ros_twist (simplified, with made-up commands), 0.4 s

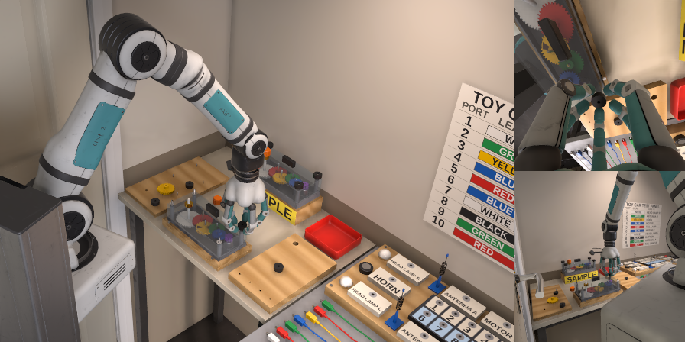R 473 -210 896, 0 0 -100, -7 -100 0, 33, tips 0 -25 147, 23 -7 147, 14 20 147, -14 20 147, -23 -7 146. Base. Camera -640 -737 1928, 75 34 -58, 45 -89 7

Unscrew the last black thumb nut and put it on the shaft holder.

twist: {linear: {x: 0.001, y: 0.000, z: -0.001}, angular: {x: 0.00, y: 0.01, z: 0.01}}
gripper: {position: 0.027}
thumb: {thumb_x: 0.000, thumb_y: 0.011, thumb_z: 0.000}
index: {index_x: -0.009, index_y: 0.003, index_z: 0.000}
middle: {middle_x: -0.005, middle_y: -0.007, middle_z: 0.000}
ring: {ring_x: 0.007, ring_y: -0.010, ring_z: 0.000}
little: {little_x: 0.008, little_y: 0.003, little_z: 0.000}
cmd_vel: {linear: {x: 0.000, y: 0.000}, angular: {z: 0.000}}
